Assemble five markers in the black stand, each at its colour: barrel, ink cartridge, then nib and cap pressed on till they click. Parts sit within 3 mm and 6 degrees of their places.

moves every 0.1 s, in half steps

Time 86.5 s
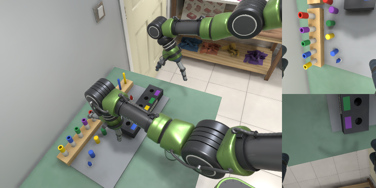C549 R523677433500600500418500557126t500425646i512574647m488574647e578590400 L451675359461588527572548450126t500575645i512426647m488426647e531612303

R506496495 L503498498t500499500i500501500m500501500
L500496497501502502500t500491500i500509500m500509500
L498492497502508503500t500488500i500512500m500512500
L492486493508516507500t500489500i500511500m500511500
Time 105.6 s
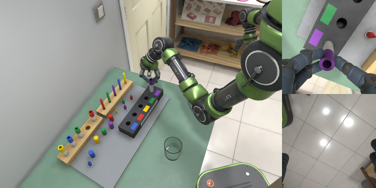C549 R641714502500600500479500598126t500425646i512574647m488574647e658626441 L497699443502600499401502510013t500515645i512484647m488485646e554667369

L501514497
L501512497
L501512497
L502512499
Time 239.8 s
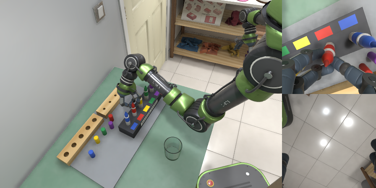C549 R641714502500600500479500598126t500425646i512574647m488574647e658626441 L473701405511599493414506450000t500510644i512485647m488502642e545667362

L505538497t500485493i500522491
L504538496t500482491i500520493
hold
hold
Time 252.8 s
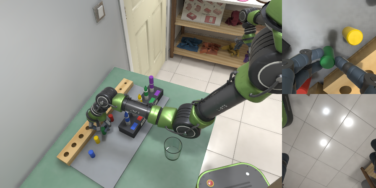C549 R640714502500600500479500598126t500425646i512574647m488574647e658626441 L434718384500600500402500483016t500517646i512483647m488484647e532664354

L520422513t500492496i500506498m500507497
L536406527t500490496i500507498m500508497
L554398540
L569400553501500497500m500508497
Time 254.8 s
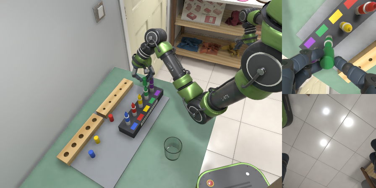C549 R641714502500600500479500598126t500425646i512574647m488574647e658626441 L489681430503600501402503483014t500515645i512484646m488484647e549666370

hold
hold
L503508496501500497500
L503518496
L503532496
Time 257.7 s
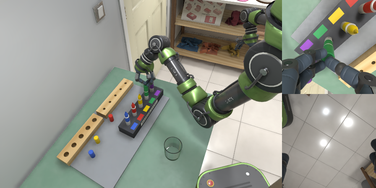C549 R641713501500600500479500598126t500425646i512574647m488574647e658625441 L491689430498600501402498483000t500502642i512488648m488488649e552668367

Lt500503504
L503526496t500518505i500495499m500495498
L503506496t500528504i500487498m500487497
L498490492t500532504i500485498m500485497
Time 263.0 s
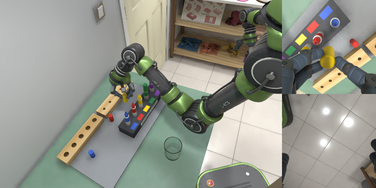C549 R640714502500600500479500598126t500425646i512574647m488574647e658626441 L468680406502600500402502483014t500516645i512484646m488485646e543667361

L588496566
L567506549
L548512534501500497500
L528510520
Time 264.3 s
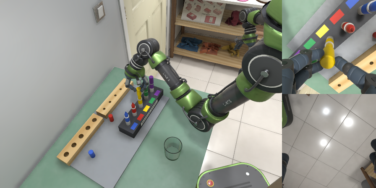C549 R641714502500600500479500598126t500425646i512574647m488574647e658626441 L482686417504600500402504483014t500516645i512484646m488485646e549668363

L501544497t500501500i500499500m500499500
L501534497t500502500i500498500m500498500
L501520497t500503500i500497500m500497500
Lt500504500i500496500m500496500
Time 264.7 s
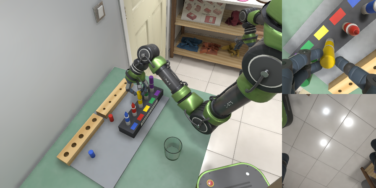C549 R641714502500600500479500598126t500425646i512574647m488574647e658626441 L482692417504600500402504483019t500518645i512482646m488483647e551669361

L502496499501500502500t500503500
L502482499500500504500t500502500
L504470498500500509500t500501500
L508468498t500501500m500499500
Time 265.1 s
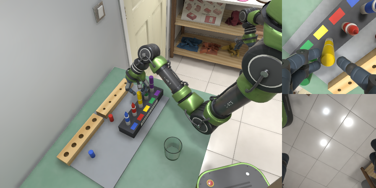C549 R640714502500600500479500598126t500425646i512574647m488574647e658626441 L482690417502600500402502483025t500521645i512479647m488480647e551669361

L513474500t500496500i500504500m500504500
L521484501i500505500m500505500
L526494503t500496500m500505500
L523502502t500496500i500505500m500505500
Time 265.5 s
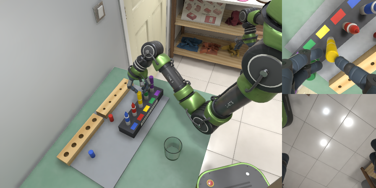C549 R641714502500600500479500598126t500425646i512574647m488574647e658626441 L484687417500600500402500483017t500518645i512483647m488483647e552669361

L513510500t500496500i500505500m500505500
L501520497t500496500i500505500m500505500
L491528495t500496500i500505500m500505500
L486536494t500497501i500505500m500505500
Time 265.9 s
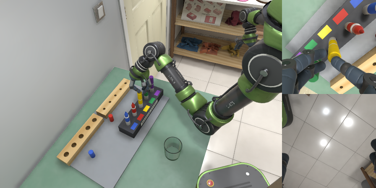C549 R641714502500600500479500598126t500425646i512574647m488574647e658626441 L485689417499600500402499483005t500510644i512488647m488489647e553670360

L485540492t500499502i500505500m500506500
L489538492t500502503i500505500m500506500
Lt500503504i500501500m500501500
Lt500503504
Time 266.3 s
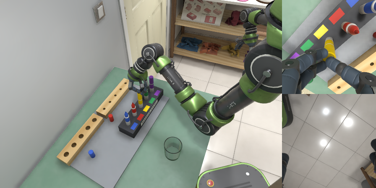C549 R641713501500600500479500598126t500425646i512574647m488574647e658626441 L483689417498600501402499483000t500503641i512490648m488490648e552670360

Lm500502498
L501536497t500503504
Lt500508504i500504498m500505498
L503524496t500510504i500503498m500504498
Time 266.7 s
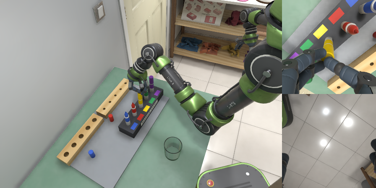C549 R641714501500600500479500598126t500425646i512574647m488574647e658626441 L483689417499600501402499483000t500501641i512487648m488487648e552670360

L503504496t500516505i500498499m500498499
L497488495t500520505i500490499m500490499
L488476493t500520505i500487500m500487500
L468476485499498498500t500519503i500490500
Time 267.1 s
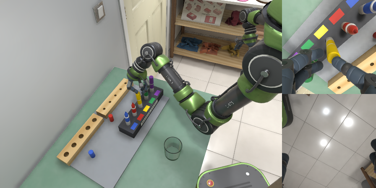C549 R641714502500600500479500598126t500425646i512574647m488574647e658626441 L482688417500600500402500483018t500517645i512481647m488482647e552669361

L439482477500496500500
L413498469500494500500t500503500i500499500
L395520465
L388542464500496500500t500497500
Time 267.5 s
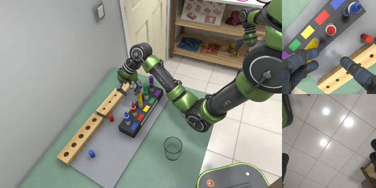C549 R641714502500600500479500598126t500425646i512574647m488574647e658626441 L470688413501600500402500480033t500526646i512477647m488476647e545667363

L388560464501496502500
L394574466501494502500
L404586467
L417592472501496502500
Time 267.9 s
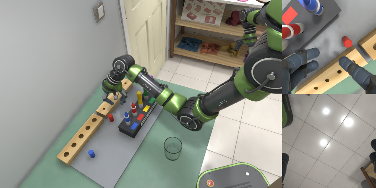C549 R640714502500600500479500598126t500425646i512574647m488574647e658626441 L452699407501600500403501478031t500524646i512477647m488476647e537665363

L435592477
L452580484501498502500
L469564486
L483542493
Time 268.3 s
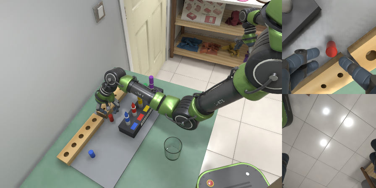C549 R640714502500600500479500598126t500425646i512574647m488574647e658626441 L443713404501600500403501476031t500524646i512477647m488476647e533663362

hold
hold
hold
hold
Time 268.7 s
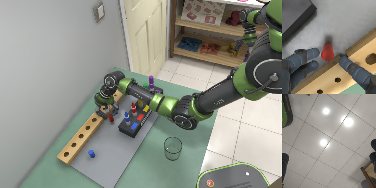C549 R640714502500600500479500598126t500425646i512574647m488574647e658626441 L442715404500600500403500476031t500524646i512477647m488476647e532662362

L501510497
L501522497
L501530497
L502528499t500495500i500505500m500505500
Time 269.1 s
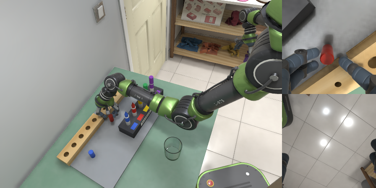C549 R640714502500600500479500598126t500425646i512574647m488574647e658626441 L442719404500600500403500476030t500524646i512477647m488476647e532662362

L502520499t500494500m500506500
Lt500494500i500505500
Lt500494500i500506500m500506500
L504496498t500494500i500505500m500506500
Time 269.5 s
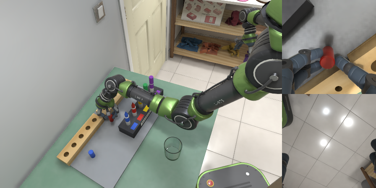C549 R640714502500600500479500598126t500425646i512574647m488574647e658626441 L441721404500600500403500476017t500517646i512483647m488483647e532662362

L504486498t500497500i500506500m500506500
L504470498t500497499i500502499m500502499
L506444499t500493497i500504498m500504498
L513420498t500489495i500506497m500507497
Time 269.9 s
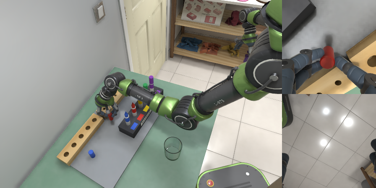C549 R640714502500600500479500598126t500425646i512574647m488574647e658626441 L442716404500600500403500476015t500516646i512484647m488484647e533662362

L526396498i500507497
L541382497i500508497m500509497
L559380498501500497500
L576384496
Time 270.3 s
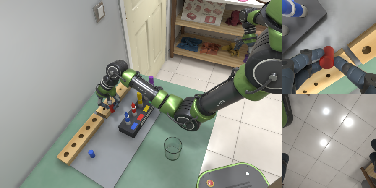C549 R640714502500600500479500598126t500425646i512574647m488574647e658626441 L448698404500600501403500476014t500515645i512484647m488484647e535664362

L591394495
L601406497
L605428495500500496500
L601448497
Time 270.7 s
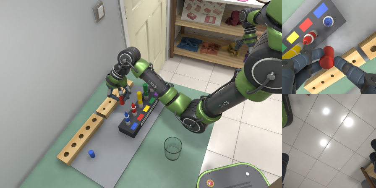C549 R641714502500600500479500598126t500425646i512574647m488574647e658626441 L464683403501600501403501476014t500515645i512484647m488484647e541666361

L585472496
L563490496
L538498497
hold
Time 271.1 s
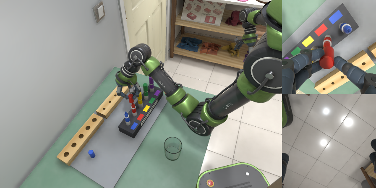C549 R641714502500600500479500598126t500425646i512574647m488574647e658626441 L473681403502600501403502476014t500515645i512484647m488484647e547669359

hold
hold
hold
L502506499503500496500
L502516499506500495500
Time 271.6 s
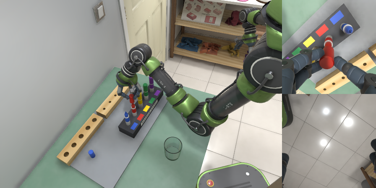C549 R640714502500600500479500598126t500425646i512574647m488574647e658626441 L474682403503600501403503476014t500515645i512484647m488484647e547669359

L502530499
L502542499t500494498i500506498m500507497
L502546499t500498499i500502499m500502499
L503546496t500501500i500499500m500499500
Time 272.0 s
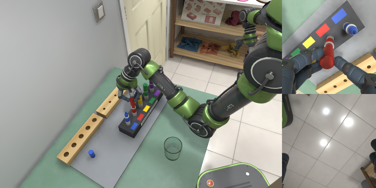C549 R640714502500600500479500598126t500425646i512574647m488574647e658626441 L474688403505600503403506476014t500516645i512484647m488484647e548669357

L503534496t500502500i500498500m500498500
L501520497t500503500i500497500m500496500
L502508499t500504500i500496500m500496500
L502498499t500504500i500496500m500496500
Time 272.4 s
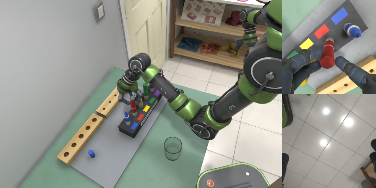C549 R641714502500600500479500598126t500425646i512574647m488574647e658626441 L474692403505600503403506476021t500519645i512481647m488480647e550670356

L504482498496500506500t500503500i500498500m500498500
L504470500494500510500t500502500
L509468500494500510500
L514472502t500496500i500505500m500505500
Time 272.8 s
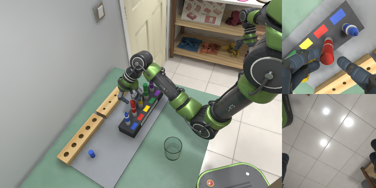C549 R640714502500600500479500598126t500425646i512574647m488574647e658626441 L474689403501600501403501476026t500522645i512479647m488478647e550670356

L522482505m500506500
L527492505t500495500i500505500m500506500
L522502505t500495500i500505500m500506499
L514512502t500495500i500505500m500506499
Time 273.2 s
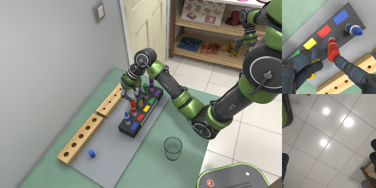C549 R641714502500600500479500598126t500425646i512574647m488574647e658626441 L477687404500600500403500476015t500517645i512484647m488484647e552670356

L501522497t500495500i500505500m500506500
L490528494t500495500i500506500m500505500
L487536491t500497501i500506500m500505500
L487542491t500499502i500506500m500505500
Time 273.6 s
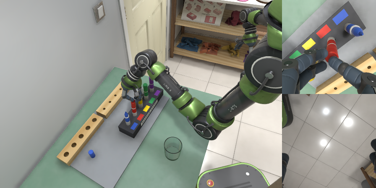C549 R641714501500600500479500598126t500425646i512574647m488574647e658626441 L476689404498600500403499476000t500506643i512491647m488491647e552670356

Lt500501503i500505500m500505500
Lt500502503i500502499m500501499
Lt500502503
hold
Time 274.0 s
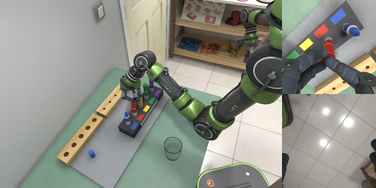C549 R641714501500600500479500598126t500425646i512574647m488574647e658625441 L475689403498600501403498476000t500503642i512489648m488489648e552670356

L501536497t500505504
Lt500505503i500508498m500506498
L503526496t500507503i500506498m500505498
L503506496t500513504i500499498m500498499
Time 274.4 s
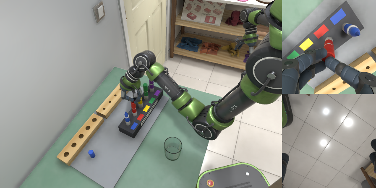C549 R641714501500600500479500598126t500425646i512574647m488574647e658626441 L475689404499600501403499476000t500503641i512489648m488489647e551670356

L497488495t500519504i500490498m500490499
L493474490t500519504i500488499m500487500
L479468475t500520503i500489500
L456472452t500512501
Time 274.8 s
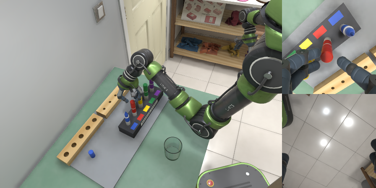C549 R640714502500600499479501598126t500425646i512574647m488574647e658626441 L473686402500600500403500476029t500524645i512478646m488478647e550670357

L434488430t500504500
L418508416t500499500
L408526409
L407538408t500498500
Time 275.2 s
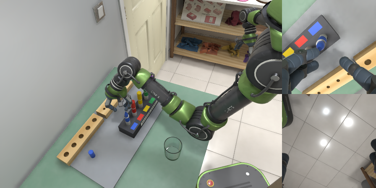C549 R641714502500600500479500598126t500425646i512574647m488574647e658626441 L460688389501600500403501476031t500525645i512476646m488477647e545669354

L407544408
L408548409
L410554408
L413558409
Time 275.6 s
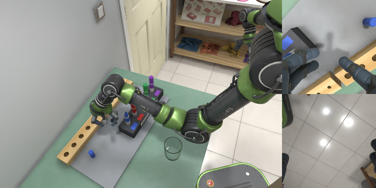C549 R640714502500600500479500598126t500425646i512574647m488574647e658626441 L444696374501600500403501476031t500525645i512476646m488477647e539668351

L414562411
L415566415
L421568421
L430568430
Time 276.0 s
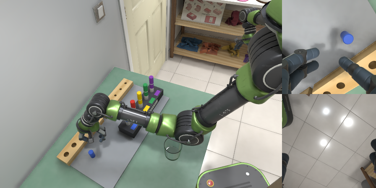C549 R640714502500600500479500598126t500425646i512574647m488574647e658626441 L430707361501600500403501476031t500525645i512476646m488477647e532665347

L445560443
L461548457
L478530473
L488516486
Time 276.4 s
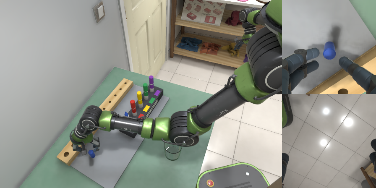C549 R640714502500600500479500598126t500425646i512574647m488574647e658626441 L424715354501600500403501476031t500525645i512476646m488477647e527663345

hold
hold
hold
hold
L504510498
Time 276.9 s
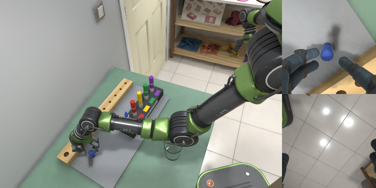C549 R640714502500600500479500598126t500425646i512574647m488574647e658626441 L423716354500600500403500476031t500524645i512476646m488477647e526662345

L504522498
L504528498
L504526498t500496500i500504500m500505500
L502520499i500505500
